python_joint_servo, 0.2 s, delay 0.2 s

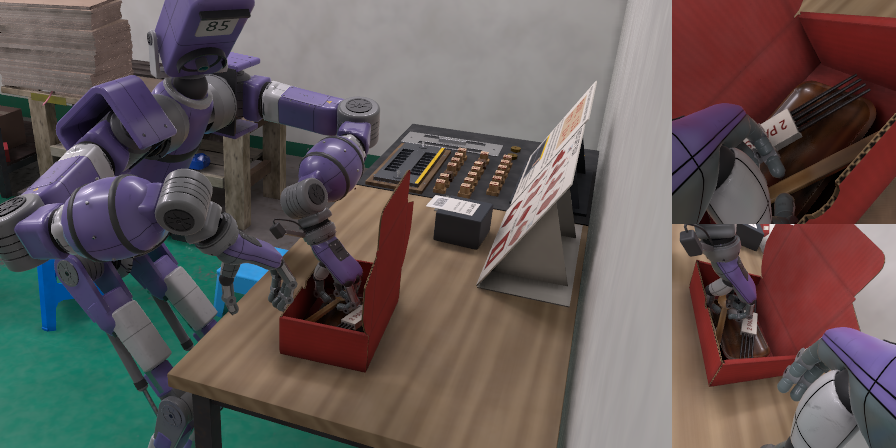R joints 71 77 -22 99 106 -80 -37, 469 -359 173, 0 0 -100, 59 80 0, 52, tips 15 14 124, 21 80 125, 4 80 125, -13 81 122. L joints 117 9 -104 101 51 -76 93, 486 -94 19, -9 1 -100, -99 15 9, 8, tips 17 -30 106, 19 -63 108, 6 -44 69, -10 -41 61. Torso joints 375. Base. Camera 971 -1167 764, -37 82 -43, 90 43 4
right.servo_j([1.233, 1.347, -0.389, 1.735, 1.842, -1.395, -0.638])
right.gripper.move(0.052)
right.move_thumb(0.015, 0.014, 0.124)
right.move_index(0.021, 0.080, 0.125)
right.move_middle(0.004, 0.080, 0.125)
right.move_ring(-0.013, 0.081, 0.122)
left.servo_j([2.048, 0.157, -1.815, 1.760, 0.893, -1.320, 1.617])
left.gripper.move(0.008)
left.move_thumb(0.017, -0.030, 0.106)
left.move_index(0.019, -0.063, 0.108)
left.move_middle(0.006, -0.044, 0.069)
left.move_ring(-0.010, -0.041, 0.061)
torso.move(0.375)
base.move(0.000, 0.000, 0.000)

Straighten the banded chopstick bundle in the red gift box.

right.servo_j([1.232, 1.348, -0.390, 1.735, 1.842, -1.394, -0.639])
right.move_thumb(0.015, 0.013, 0.124)
right.move_middle(0.004, 0.081, 0.125)
left.servo_j([2.160, 0.191, -1.743, 1.857, 0.965, -1.391, 1.604])
left.gripper.move(0.022)
left.move_thumb(0.017, -0.021, 0.106)
left.move_index(0.017, -0.073, 0.108)
left.move_middle(0.006, -0.044, 0.073)
left.move_ring(-0.010, -0.040, 0.065)
